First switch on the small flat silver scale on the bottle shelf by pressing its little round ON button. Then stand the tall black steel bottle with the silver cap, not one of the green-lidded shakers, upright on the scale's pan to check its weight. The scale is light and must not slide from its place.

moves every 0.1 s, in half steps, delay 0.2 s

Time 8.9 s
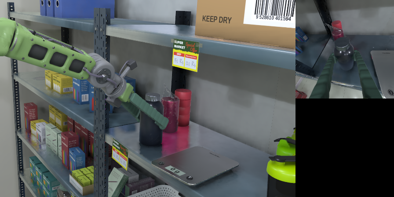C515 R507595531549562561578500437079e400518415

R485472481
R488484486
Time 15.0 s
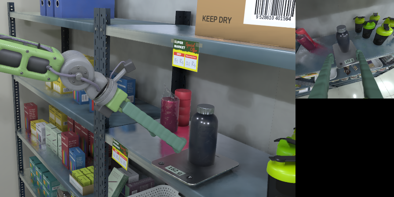C515 R517588471569561538548500412104e374521399

hold
hold
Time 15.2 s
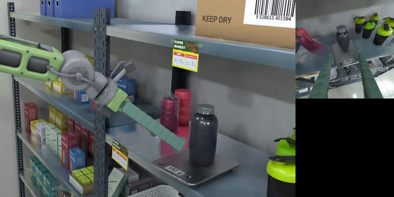C515 R517588471569561538548500412104e374521399

done
